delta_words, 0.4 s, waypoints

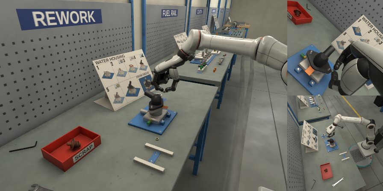R 105 381 851, 1 100 -1, -96 1 27, 0, tips 25 52 155, 26 80 156, 9 63 92, -14 60 82, -31 59 74. Base. Camera 1396, 0 43 90, 100 0 0

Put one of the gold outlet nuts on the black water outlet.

R left 6 down 3 near 2 tipaway 0t500503499i501498499m500500500r500500500l500500500 B500500500
